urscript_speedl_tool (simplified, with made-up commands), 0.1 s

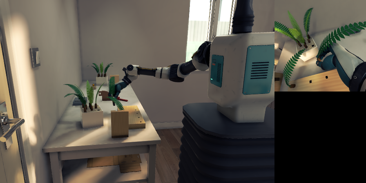R -156 368 1198, -14 75 -65, -94 12 33, 8, tips 15 35 124, 23 57 126, 7 58 125, -10 43 56, -22 41 51. Base. Camera 1269, 0 26 97, 100 -1 0

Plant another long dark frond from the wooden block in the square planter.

speedl(in_tool([-0.008, 0.007, 0.001, 0.00, 0.00, 0.00]), a=5)
rq_move(255)
set_thumb([0.000, 0.000, 0.000])
set_index([0.000, 0.000, 0.000])
set_middle([0.000, 0.000, 0.000])
set_ring([0.000, 0.000, 0.000])
set_little([0.000, 0.000, 0.000])
set_base([0.195, 0.142, -0.31])
